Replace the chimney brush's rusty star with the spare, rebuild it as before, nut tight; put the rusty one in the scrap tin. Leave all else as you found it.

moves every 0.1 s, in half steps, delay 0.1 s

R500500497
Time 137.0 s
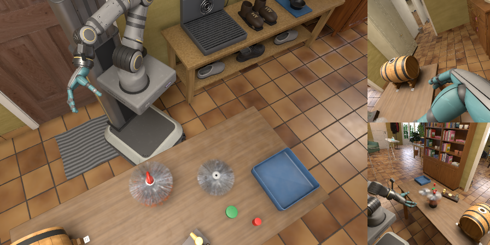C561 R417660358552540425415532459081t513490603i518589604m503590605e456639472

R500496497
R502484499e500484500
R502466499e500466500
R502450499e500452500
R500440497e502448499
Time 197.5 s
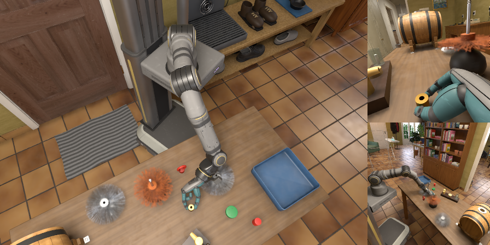C561 R503734287504560420400500495010t514523604i513553606m506538553e498648368

R499472535t500498500i500503500
R497454558500504500500t500492500i500509500m500499503
R498438574500506500500t499488500i499513499m500500505
R495426583501510502500t499491500m500500505
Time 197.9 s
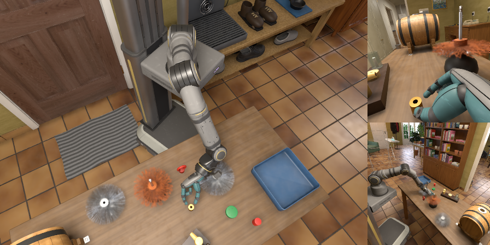C561 R502730292504560420400500495015t514520604i513558606m506538553e497642370

R491418584501512502500m500500505
R483412581500514500500i500501500m500499504
R469410574500516500500m500499504e479416558
R445418558500518500500
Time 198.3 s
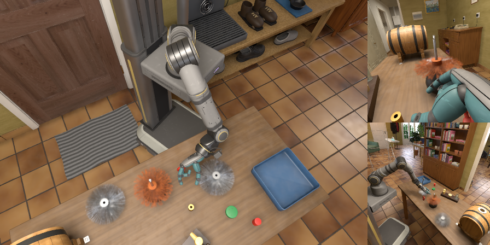C561 R501715308499560420400500501028t513511604i513568605m506537560e496626378

R422430544500520500500
R400452528500518500500
R391472515501516502500
R399496500501514502500
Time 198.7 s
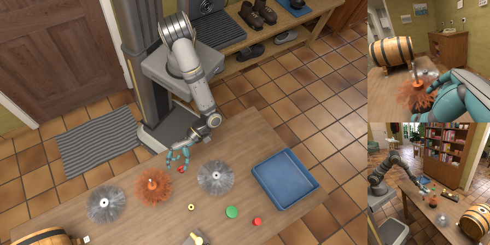C561 R487702317490560420401500512028t513511604i513567605m505536562e491613388

R419512486500512500500
R447524472500508500500
R468526467
R486520475500502500500
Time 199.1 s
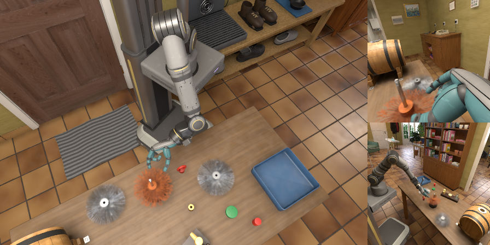C561 R472703315484560422402500520028t513511604i513567605m505536562e486614389

hold
hold
hold
R498512483t500502500i500499500
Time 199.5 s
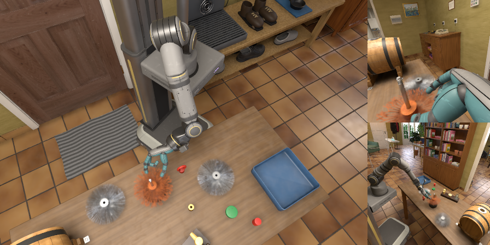C561 R470706312483560422402500521028t513511604i513567605m505536562e485616386

R494524466t500501500e489534475
R491534453
R492534454
R497524469
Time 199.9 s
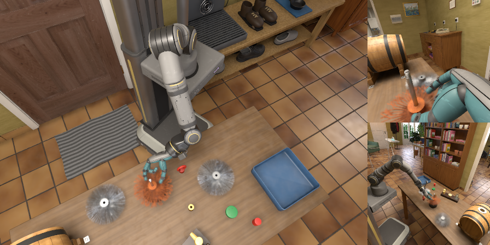C561 R468710306483560422402500521027t513512604i513567605m505536562e484621382

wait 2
R500498500
hold
Rt500503500i500497500
Rt500505500i500495500
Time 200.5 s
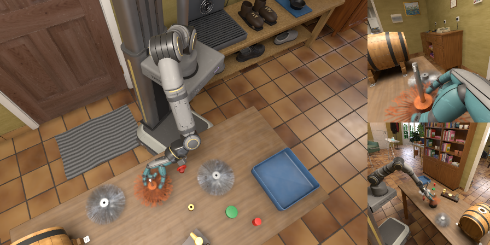C561 R468713303483560422402500521027t513512604i513566605m505536562e484625380

Ri500495500
Rt500504500i500495500
Rt500504500i500495500
Rt500504500i500495500
Rt500504500i500499500
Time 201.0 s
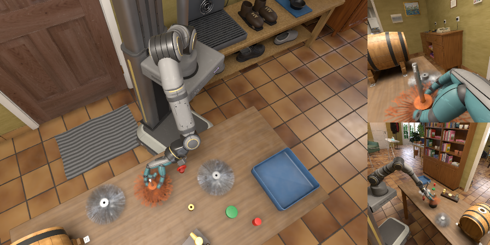C561 R468713303483560422402500521017t513518605i513559605m506536562e484625380

Rt500501500i500499500
Rt500505499i501493499m500500499
Rt500510498i501488497m500500497
Rt501513497i502485496
Rm500500497
Rt501514496i502486496m500500497
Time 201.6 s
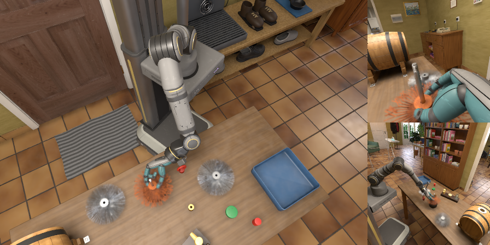C561 R468713303483560422402500521014t513520604i513557605m506536560e484625380

hold
Rm500500497
Rt501513497
R500496500
R500480500m500500498
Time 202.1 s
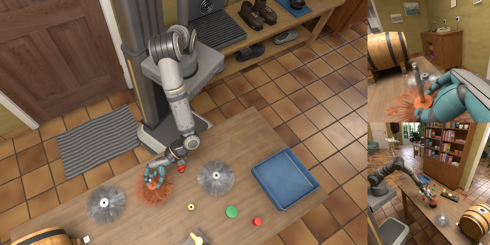C561 R468713303483560422402500521014t513520604i513557605m506536556e484625380

R502458499
R503428500
R503406500m500501499
R503388500
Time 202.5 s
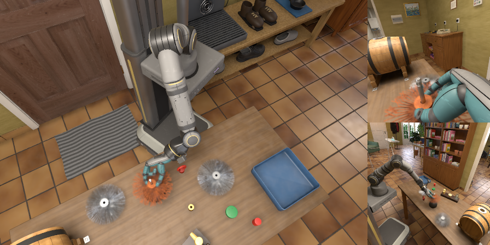C561 R468704303483560422402500521014t513520604i513557605m506537554e484621383

R503384500
R504396502
R508416501e504466541
R528444502500496500500
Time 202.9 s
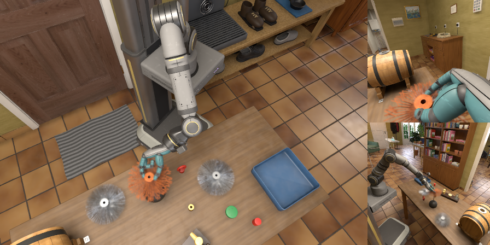C561 R468685303484560422402500521014t512520604i513557605m506537553e486610393

R551468504501494502500
R582486506501488502500
R604498507500486500500
R618506508500482500500
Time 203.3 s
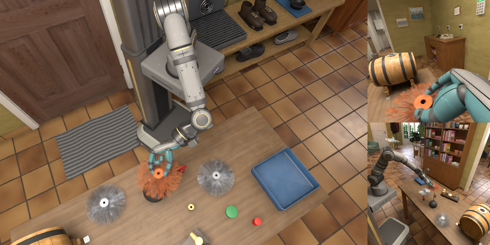C561 R479679304487561421401500516014t512520604i513557605m506537553e488607397

R624512509500478500500
R624516509500476500500
R624518509500474500500
R623520510500474500500
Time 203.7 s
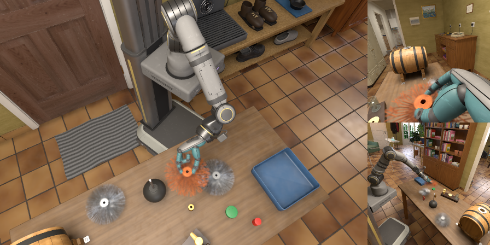C561 R501681306498560420400500503014t512520604i513557605m506537553e494607396

R623520510500472500500e523518478
R621522509500472500500t503514497m500500499
R621524509500470500500
R621524509500470500500
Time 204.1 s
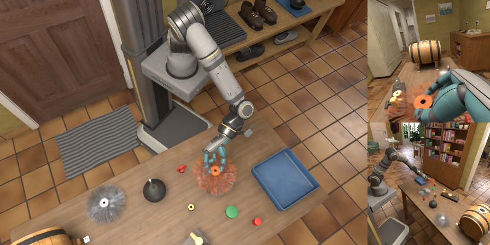C561 R524685307511560421401499485014t513520604i513557605m506537553e498610392

R620526510500470500500
R618528508499470498500
R618530508500470500500
R618532508502470499500
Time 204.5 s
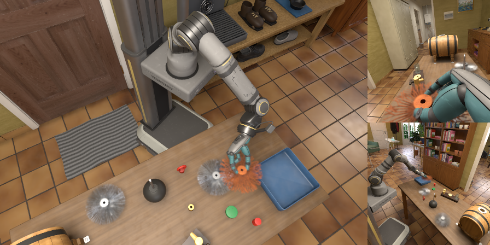C561 R547690309526560424406499467014t514520604i513557605m506537552e505615387

R618534508502470499500
R618536508499472498500
R617540510500474500500
R616546508500476500500e552560481
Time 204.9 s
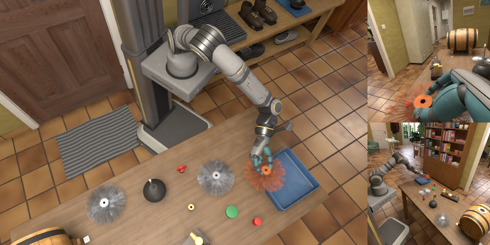C561 R569697311539560430413499451014t514520605i513557605m506537552e514623383

R610550508500478500500e554568483
R603558506499480498500
R590564506500482497500
R562566504502486499500
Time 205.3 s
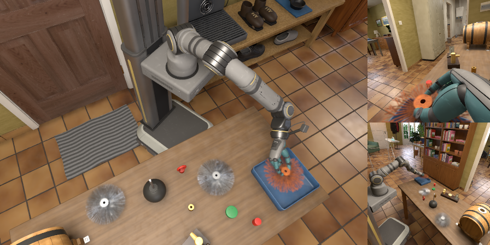C561 R590707313548561436420499440014t514520605i513557605m506537552e525635380

R534558502500492500500
R513538499t500514496
R503516500499498498500
hold
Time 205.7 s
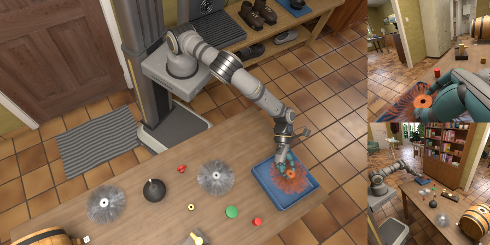C561 R596716313551561439423499436014t513520604i513557605m506537552e531645380

hold
hold
R500516500
R499532498
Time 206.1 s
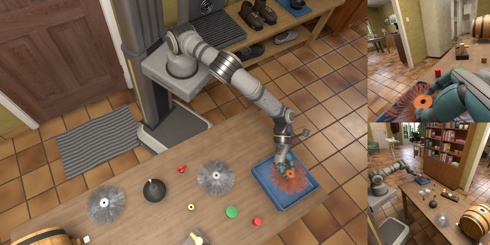C561 R596716313552560439424500435014t513520604i513557605m506537552e531645380

R499548498498500501500
R499552498
R498548501
R498538501
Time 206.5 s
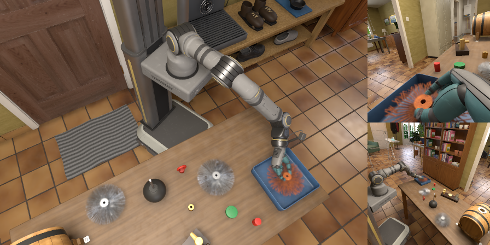C561 R596725313551560439424499435014t513520604i513557605m506537552e533650380

R498522501
hold
hold
hold
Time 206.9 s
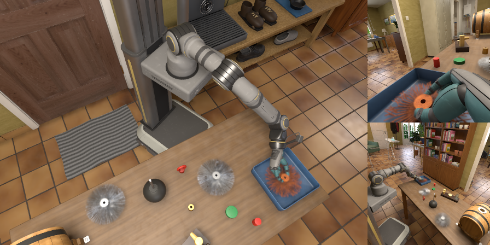C561 R596729313551560438424499435014t513520604i513557605m506537552e534654380

Rt501507499i501493499
R500500500499500498500t499500500i500499500
R500500500500500500500t500499500i500501500
R498498501t500499500i500501500
R488486513t500498500i500502500
R474470528t500497500i500503500
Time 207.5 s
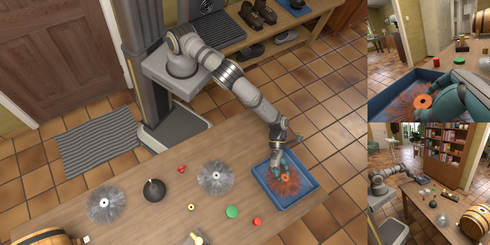C561 R596729313551560438424499435017t513518604i513559606m506537552e534654380

R451456545501504502500t500492500i500509500m500499504
R432448553503508500500t500494500i500507500m500499506
R411452553503514500500m500499506e452422499
R392462546501520502500m500500505e448430501
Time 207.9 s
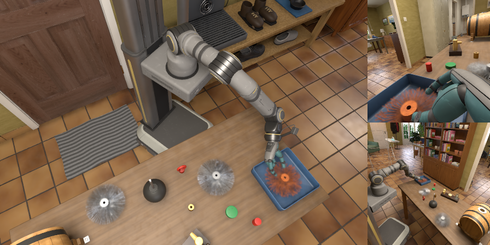C561 R589722320550560438423499437026t513513605i513566606m506536556e529643380

R381476537501524502500t500499500m500500504e448442501
R376484528501526502500
R374492519503528500500
R371498514503528500500m500500501
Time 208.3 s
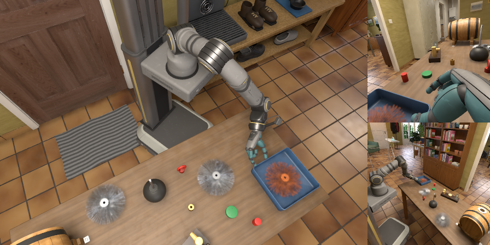C561 R568717327542561433415499447028t513511605i513567606m506536561e520631380

R370504509504528502500
R372510505504526502500
R377514498501522502500e451488495
R386520490501520502500
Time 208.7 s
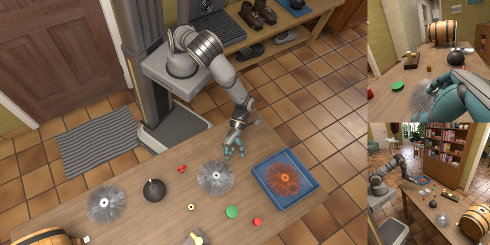C561 R544717329530563428408500462028t513511605i513567606m506536562e512625380

R414526480501514502500
R446528475501510502500
R475520480
hold
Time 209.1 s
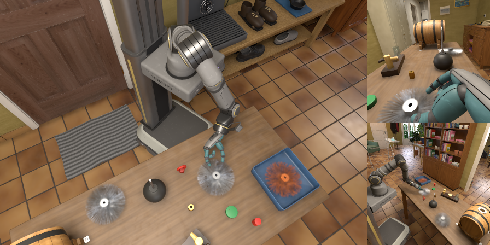C561 R527722327522563426404500471028t513511605i513567606m506536562e505626378

R497502497
hold
hold
R507512483t500501500i500499500
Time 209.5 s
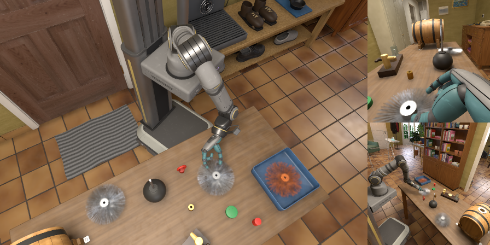C561 R526723325521563426404500472028t513511605i513567606m506536562e505627378

R511526467
R514538456500502500500
R514538456
R511526470
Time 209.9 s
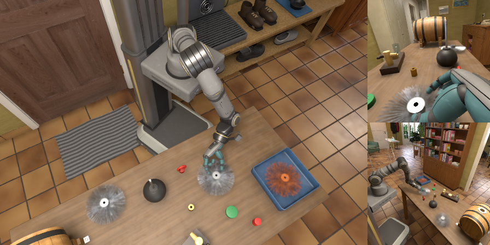C561 R528728319521563425404499473027t513512605i513567606m506536562e506631375

hold
hold
hold
Rt500503500i500497500
Rt500505500i500495500
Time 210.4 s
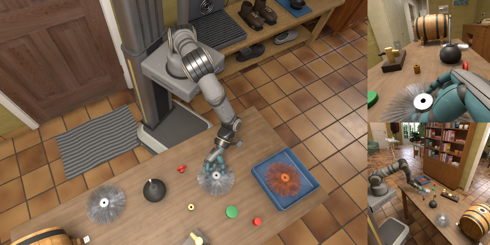C561 R529730317521563425404500473027t513512605i513567606m506536562e507635374

Ri500494500
Rt500505500i500494500
Rt500504500i500494500
Rt500504500i500498500
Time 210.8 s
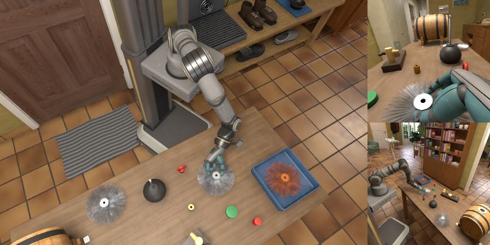C561 R529730317521563425404500473018t513517605i513560606m506536562e507635374

Rt500501499i500496499
Rt500507499i501491498m500500499
Rt501512497i502486496m500500497
Rt501514497i502486496
Rt501514497i502486496m500500497
Rt501512497i501488497m500500497
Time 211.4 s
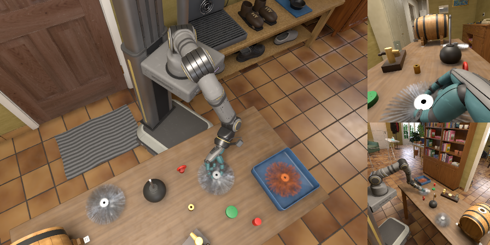C561 R529730317521563425404500473013t513520604i513555605m506536559e507635374

Rt500504499i500497500
Rt499499501i499501501m500500497
Rt499497501i499502501
Rt499501500i500498500
Rt499499502i499503502m499500507
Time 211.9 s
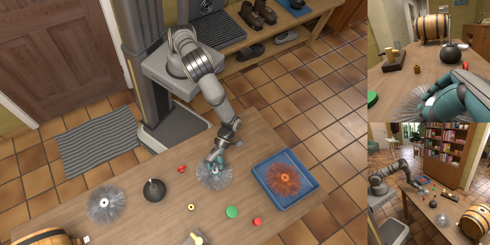C561 R529730317521563425404500473002t513527603i514548604m506536555e507635374

Rt500501502i500501502
Rt500502501i500499501
Rt500505500i500496500m500501502
Rt500506500i500495500
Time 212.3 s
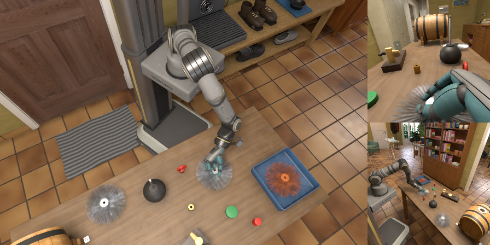C561 R529730317521563425404500473002t513528605i513548605m505536562e507635374

Rt499500500i501495500
Rt500501500
Rt500506498i501495498m500500499
Rt500508498i501494498m500500497
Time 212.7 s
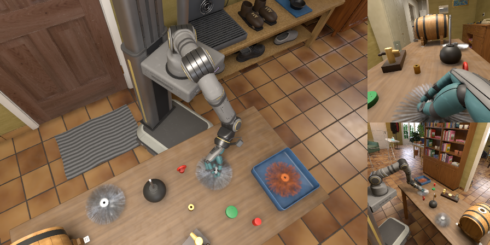C561 R529730317521563425404500473000t513531605i514543605m505537563e507635374

hold
Rm500500497
Rt501507498i501494498m500500497
Rt501509497i501492497
Rt500510496i501491496m500500497
Rt501512496i502489495
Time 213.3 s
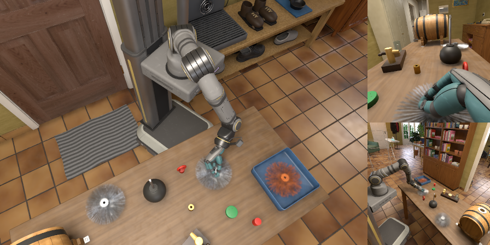C561 R529730317521563425404500473000t513534604i514542605m505537557e507635374

Rt501510497i502491497m500500498
Rt501505498i500496498
Rt500491500i498508500m500500503
Rt500479501i497522501m500499506
Rt500478500i498526500m500500506
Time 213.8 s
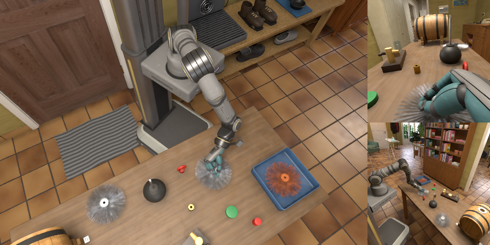C561 R529730317521563425404500473000t513533604i515543605m505537556e507635374

Rt500484500i499519499m500500504
hold
hold
hold
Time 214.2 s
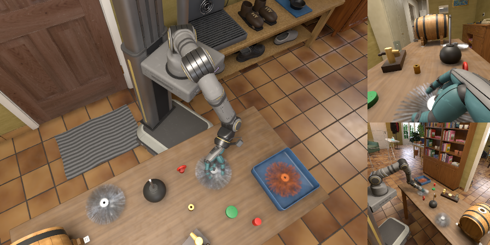C561 R529730317521563425404500473027t513512604i513567605m505536562e507635374

hold
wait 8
R500498503
R498496510
R496496517
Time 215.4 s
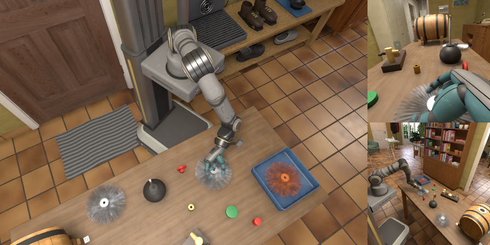C561 R529730317521563425404500473028t513511604i513568605m505536562e507635374

R494498521
R494502524
R496502520
hold
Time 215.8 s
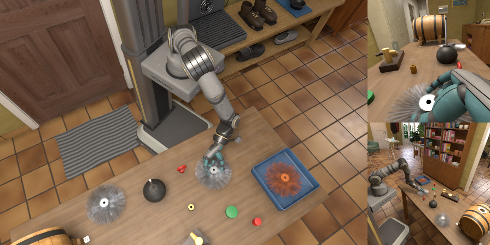C561 R528730321521563425404500473028t513511604i513568605m505536562e507634374

hold
hold
R497502503
R494502505
R494502505
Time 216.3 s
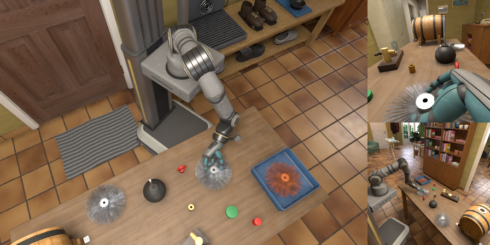C561 R527730322521563425404500473028t513511604i513568605m505536562e507634375

hold
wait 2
R500498500500498500500t500506500i500495500
hold
hold
